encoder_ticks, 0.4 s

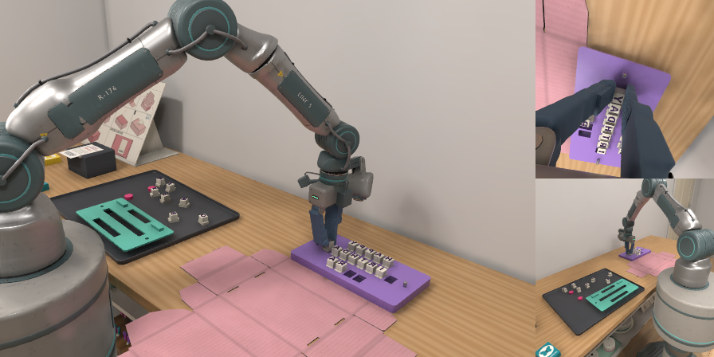R joints 13 52 82 0 46 68, 654 -149 803, -1 0 -100, 99 15 -1, 16. Torso joints 145. Base. Camera -66 -869 1371, 55 74 -38, 81 -59 2
2200,2642,2985,2044,2568,2827,16,145,0,0,2048

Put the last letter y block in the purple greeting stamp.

2199,2651,2984,2044,2560,2828,0,145,0,0,2048
